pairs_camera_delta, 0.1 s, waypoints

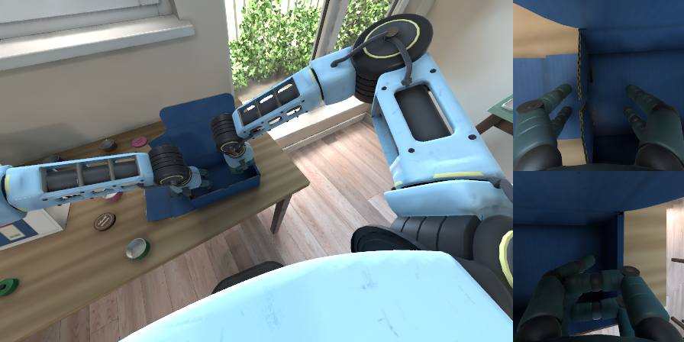R -43 -26 600, 10 27 96, 90 -44 2, 0, tips 19 -12 129, 19 -21 85, -19 -21 85, -19 -20 131. L -213 49 575, -11 27 96, 94 -28 19, 73, tips 18 45 131, 19 -45 131, -19 -48 131, -19 46 131. Base. Head -20 55. Camera 537, 0 -57 -82

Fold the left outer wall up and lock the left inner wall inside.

R: position x=-27 y=+12 z=+7 rotation rx=-1.3 ry=-16.9 rz=+10.9 thumb thumb_x=+0 thumb_y=+0 thumb_z=+1 index index_x=+0 index_y=+0 index_z=+0 middle middle_x=+0 middle_y=+0 middle_z=+0 ring ring_x=+0 ring_y=+1 ring_z=+0 | L: position x=-10 y=-18 z=-29 rotation rx=-0.3 ry=+0.0 rz=+0.2 grip=+1 thumb thumb_x=+0 thumb_y=+0 thumb_z=-1 index index_x=+0 index_y=-1 index_z=-1 middle middle_x=+0 middle_y=+2 middle_z=+0 ring ring_x=+0 ring_y=-1 ring_z=+0 | base forward=+0 left=+0 turn_left=+0.0
